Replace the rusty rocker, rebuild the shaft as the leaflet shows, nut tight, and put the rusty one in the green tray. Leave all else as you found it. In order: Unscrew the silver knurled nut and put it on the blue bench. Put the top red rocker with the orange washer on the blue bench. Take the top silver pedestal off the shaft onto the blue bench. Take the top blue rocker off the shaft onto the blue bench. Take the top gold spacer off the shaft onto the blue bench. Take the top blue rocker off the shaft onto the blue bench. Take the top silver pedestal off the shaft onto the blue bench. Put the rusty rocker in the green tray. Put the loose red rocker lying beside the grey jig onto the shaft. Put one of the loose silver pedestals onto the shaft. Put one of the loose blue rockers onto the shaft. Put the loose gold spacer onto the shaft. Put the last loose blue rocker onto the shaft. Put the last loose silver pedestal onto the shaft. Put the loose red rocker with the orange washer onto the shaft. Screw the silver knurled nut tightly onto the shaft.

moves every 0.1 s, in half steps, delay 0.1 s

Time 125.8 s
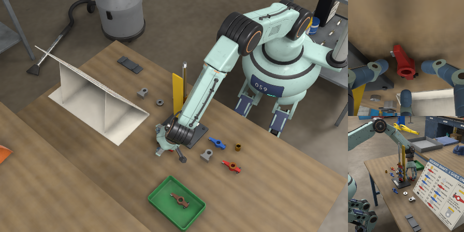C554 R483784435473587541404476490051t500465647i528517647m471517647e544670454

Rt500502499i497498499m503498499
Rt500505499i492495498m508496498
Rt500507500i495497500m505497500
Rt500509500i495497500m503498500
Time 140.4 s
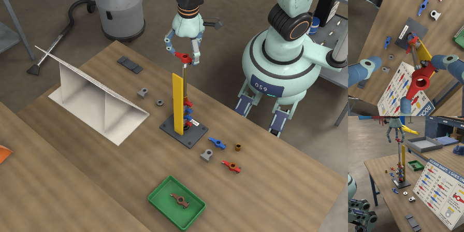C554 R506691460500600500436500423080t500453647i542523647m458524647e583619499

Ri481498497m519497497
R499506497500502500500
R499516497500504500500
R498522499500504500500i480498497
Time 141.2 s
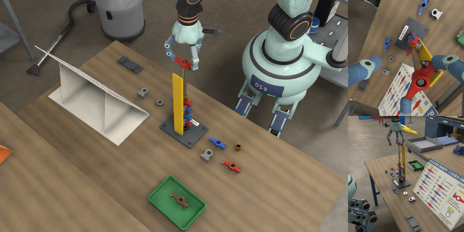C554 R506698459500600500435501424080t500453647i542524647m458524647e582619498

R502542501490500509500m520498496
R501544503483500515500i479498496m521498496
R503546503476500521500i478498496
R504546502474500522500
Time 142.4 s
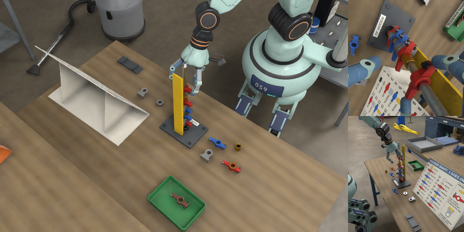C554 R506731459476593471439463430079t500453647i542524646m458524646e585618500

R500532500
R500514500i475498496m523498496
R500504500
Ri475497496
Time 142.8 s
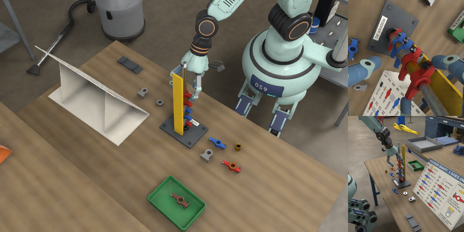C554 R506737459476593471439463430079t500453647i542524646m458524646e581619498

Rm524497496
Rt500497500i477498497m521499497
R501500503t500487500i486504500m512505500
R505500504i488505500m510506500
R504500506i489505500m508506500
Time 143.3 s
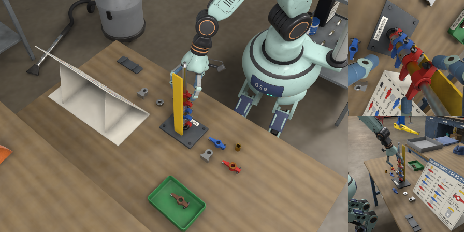C554 R507737459476593471439463430087t500446647i543527647m458526647e581619498

R504500506i491504500m507504500
Ri493503500m505504500
Ri494503500m504504500
Ri495503499m503503499
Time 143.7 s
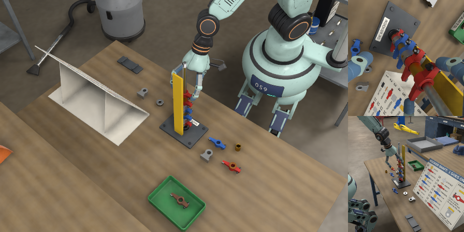C554 R507737460476593471439463430094t500440647i543531648m457531647e582619499

Ri496503499m502503499
Ri497502499m500503499
Ri499502499m499502499
Ri500502500m498501500
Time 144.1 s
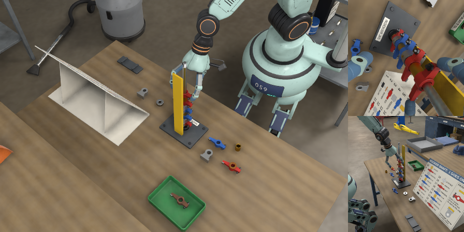C554 R507737460476593471439463430097t500440647i544533647m456534647e582619499

Ri501501500m497500500
Ri502500500m496499500
Ri503499499m494496500
Ri506496500
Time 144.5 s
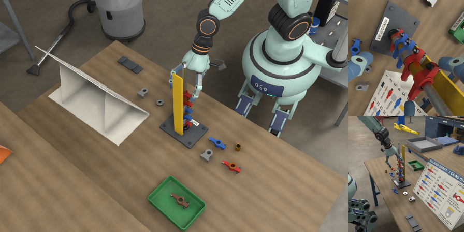C554 R507737460476593471439462430100t500440647i545534647m453533647e582619499

hold
R502500501t500503500i502496500m501498500
R501484503t500505500i496496500m504497500
R501464509501500498500t500502500i500499500m501499500
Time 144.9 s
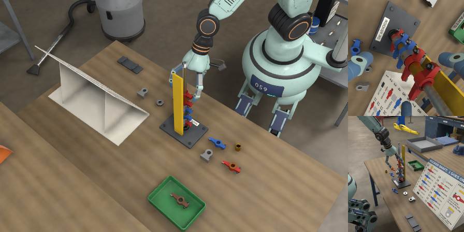C554 R507736460476593471439463430100t500441647i550529647m450530647e582619499

R500468537504500495500t500503500i497498500m503498500
R496490572510500491500t500499500i501500500m499500500
R478516584513498488500
R458536580515498489500t500499500
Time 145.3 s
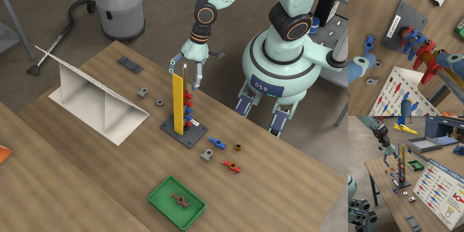C554 R507732471480595475438468428095t500444647i548528647m452528647e586618501

R441550564515500489500i501501500
R432558550513500490500
R427560541512500492500
R423560540512500492500
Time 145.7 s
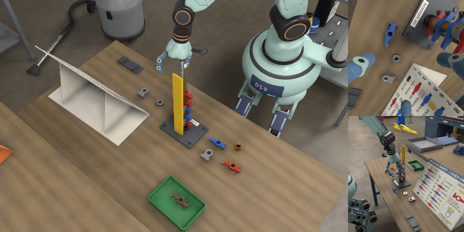C554 R494743484488598484436480425097t500443647i549528647m451528647e569623499

R423562540511500494500
R421562539511500494500
R425560536509500493500
R424562538509500493500
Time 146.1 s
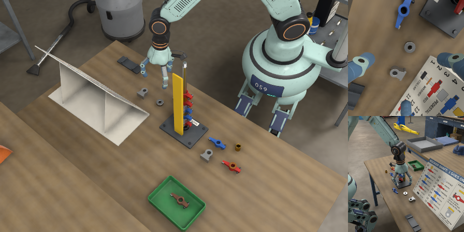C554 R477756493494600492436491424097t500443647i549528647m451528647e548634499

R429564536509498493500
R437568532509498495500
R457568521507500499500
R478566511
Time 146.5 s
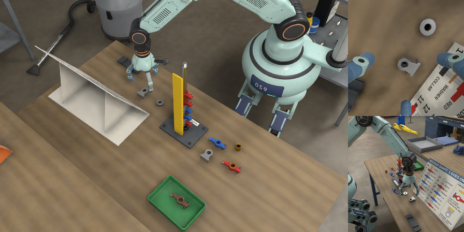C554 R463770500500600499436499423097t500443647i549528647m451528647e531649501

R493542501502500501500
R497516501
R500502500
hold
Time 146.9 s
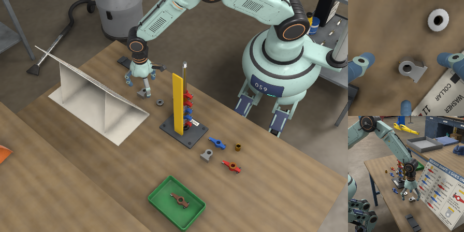C554 R461777501500600500436500423097t500443647i549528647m451528647e525657501

Rt500502500i498499500m502499500
R500508500500496500500t500512500i490494500m510494500
R500518500500492500500
R500524500i490494500m510494500
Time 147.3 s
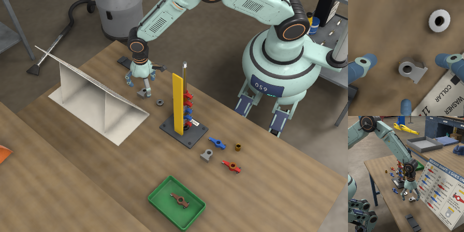C554 R461778501500600500438500422086t500450647i544526647m456526647e525657501

R500524500499498502500t500511500i490494500m510494500
R500524500t500511500i490494500m510494500
R500522500t500512500i490494500m510494500
R500516500t500503499i495497499m505497499
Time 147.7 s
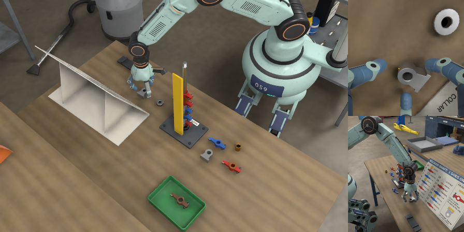C554 R461784501500600500439500421059t500463647i533519647m467519647e523660501

R500508500t500502500i498499500m502499500
Rt500503499i497498499m503499499
Rt500501500i499500500m501500500
Rt500502499i497498499m503498499
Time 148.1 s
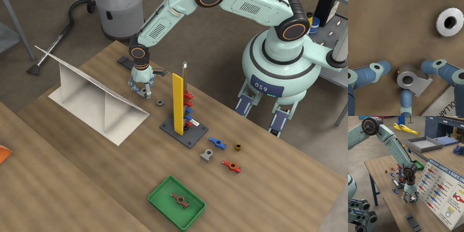C554 R461785501499600500439500421049t500467646i528516646m472517646e522661501

Rt500504500i496498500m503498500
hold
Ri497498501m503498501
Rt500504501i497498501m503498501
Rt500504500i496498500m504498500
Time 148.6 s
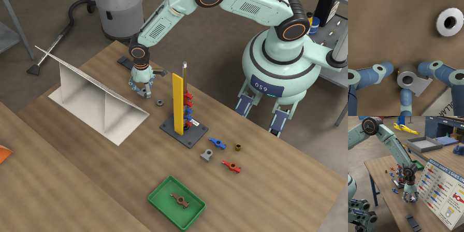C554 R461785501499600500439499421041t500471646i524514646m475515646e522661501

Rt500504500i495497500m505497500
Rt500505500i495497500m505497500
Rt500505500i495497500m504497500
Rt500505500i499499500m505497500
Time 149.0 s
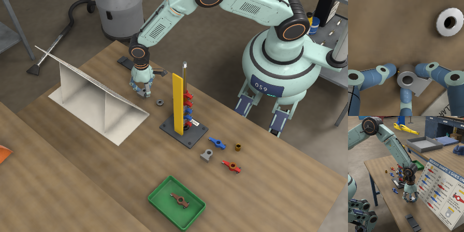C554 R461785501499600500439499421031t500476646i520512647m480512647e522661501

Rt500505500m500500499
Rt500502499i495498498m504498498
Rt500504498i490495496m508496496
R500500500m509495497
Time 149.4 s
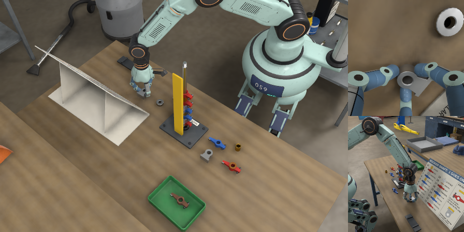C554 R461785501499600500439500421027t500480647i520511647m480511647e522661501

Rt500504498
hold
Rt500504498i491496496m509497496
hold
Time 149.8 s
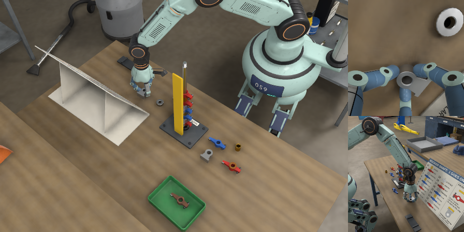C554 R461785501499600500439500421025t500480646i518510647m481510647e522661501

Ri490496496m510497496
hold
R500494500t500505498m510496496
R500484500
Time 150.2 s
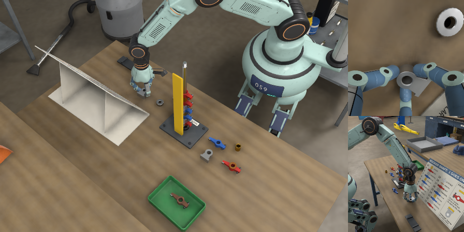C554 R461785501499600500439500421025t500481646i518510647m481510647e522661501

R500466500i489496495
R500450500
R500446500
R500452500i488496495m511496495
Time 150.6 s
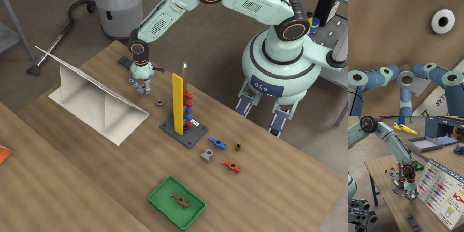C554 R461778501499600500439499421025t500481646i518510647m481510647e525657501

R500468500t500506498m512495495
R500486500
Rm511496495
hold
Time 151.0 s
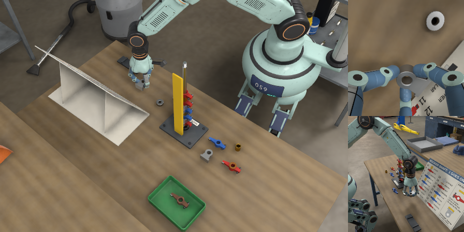C554 R461771501499600500439499421024t500481646i518510647m481510647e528653501

R500500500
R505480493
R513452484
R523426475
R528412468
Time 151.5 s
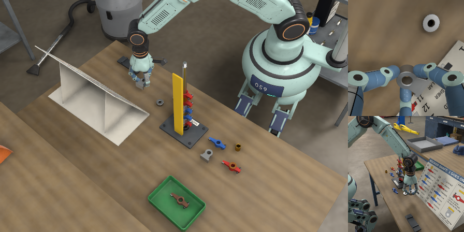C554 R463766499499600500439499421024t500481646i518510647m481510646e531650500

R530402465501502498500
R530402465
R529404466t500505498i488497495m512496495
R530402465
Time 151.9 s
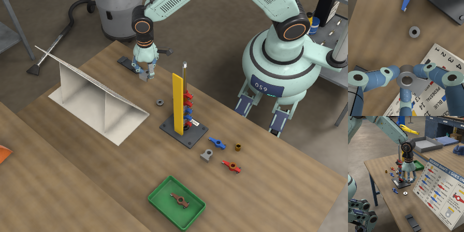C554 R469747493499600500438500421024t500481646i518510647m481510646e543638498

R530404465
R530402465499502497500
R530402465
R529402466
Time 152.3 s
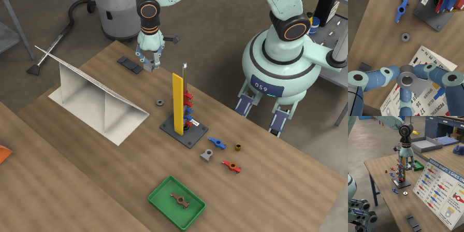C554 R476725485500600500438500422024t500481646i518510647m481511646e555630497

R529404466
R530402465
R530404463500502500500
R533410462
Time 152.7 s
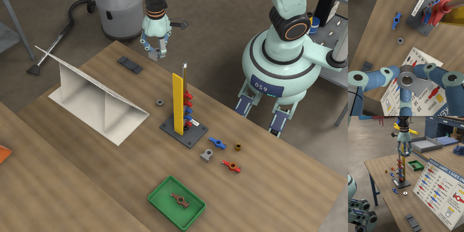C554 R483704478500600500437500422024t500481646i518510647m481511646e565625497

R541428454
R551446443
R556472437499502497500
R559494436
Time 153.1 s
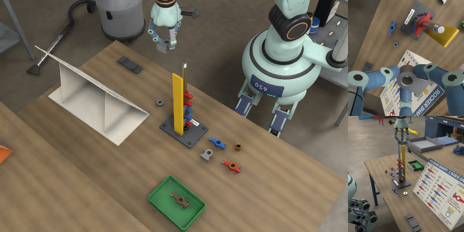C554 R492688468499600500437500423024t500481646i518510647m481511646e573622497

R551512443
R542520457
R523518475
R509508489
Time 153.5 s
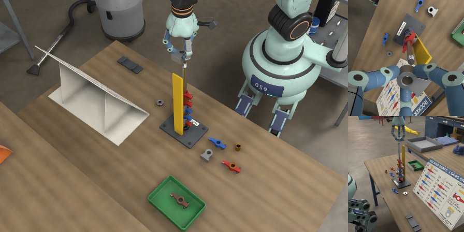C554 R503689456500600500436500423024t500481646i518510647m481511646e579620496

hold
Rt500504498m513497495
hold
R499506502
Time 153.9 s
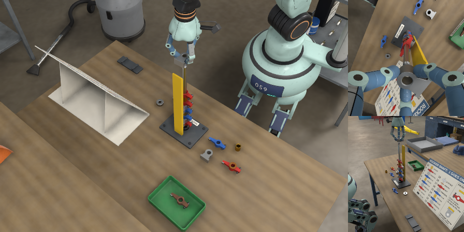C554 R504690455500600500436500423024t500481646i518510647m481511646e579620496

R501514503500504500500
R502520501
R500522500
R500528500t500503499i487498495
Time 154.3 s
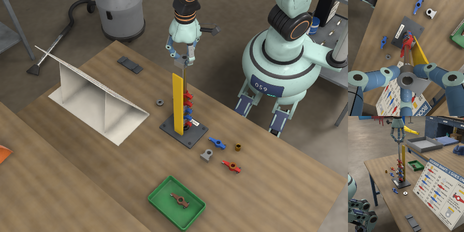C554 R504693455500600500435500424024t500481646i518510647m481511646e579620496

R500532500499500502500
R500538500498500504500
R500540500496500505500
R502538501487500510500
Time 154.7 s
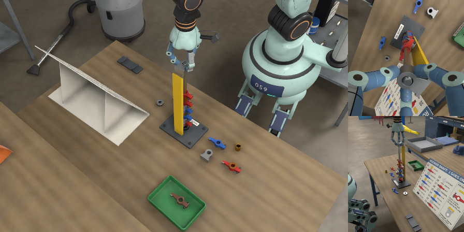C554 R504700455499600500435499424025t500481646i518510647m481511647e579620496

R501534503478500517500
R503530503474500522500
R503532503473500524500
R502532501473500524500i487497495
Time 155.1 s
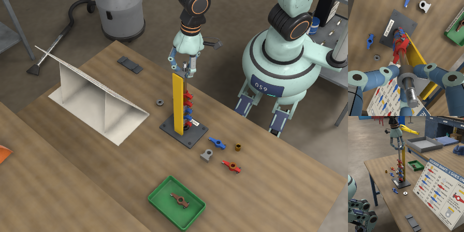C554 R504708455489598486436482425025t500480646i518511647m481511647e585618499

R502532501470500525500
R502532501472500525500
R501532503473500524500
R499538502481502516500
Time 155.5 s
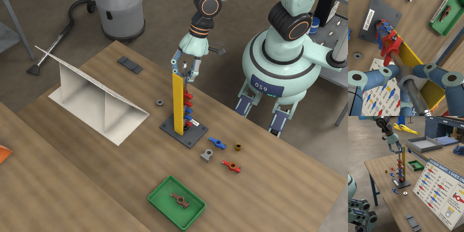C554 R505715454472590466442456432026t500479646i517510647m481511647e592617503

R499550502490502509500
R498556499
R496558498
R496546498
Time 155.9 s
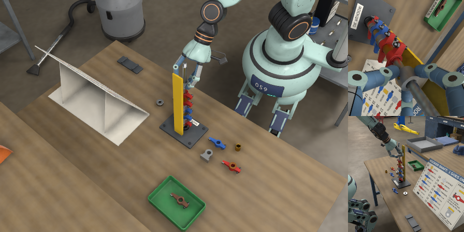C554 R505724455465583458445445437026t500480646i518512647m481513647e590617502

R498530499m512493495
R498514499
hold
R497504497
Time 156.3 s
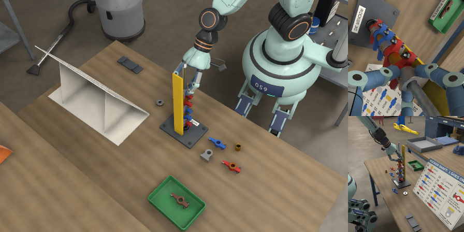C554 R505731455465583457445445437026t500481646i518513647m481513647e586618500

hold
Ri488495495m511493495
Rt500502500i494498498m505497498
R497504497500498500500t500499500i501500500m499500500
